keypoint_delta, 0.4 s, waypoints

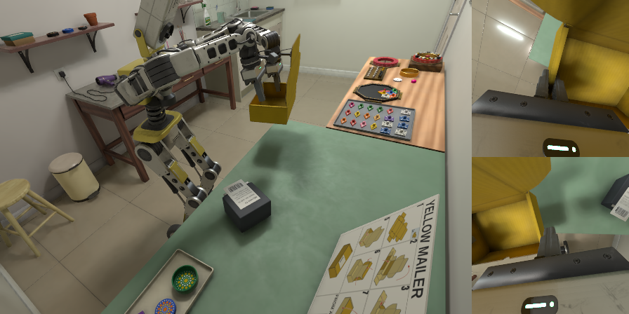R 57 394 836, 22 97 -8, -33 0 -94, 0. L 152 468 1078, 17 98 -6, -33 0 -94, 9. Base. Camera 672, -6 62 78, 100 10 0

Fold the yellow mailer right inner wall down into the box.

R500500499500500501500500501 L500499500502500507497500491 B409496545
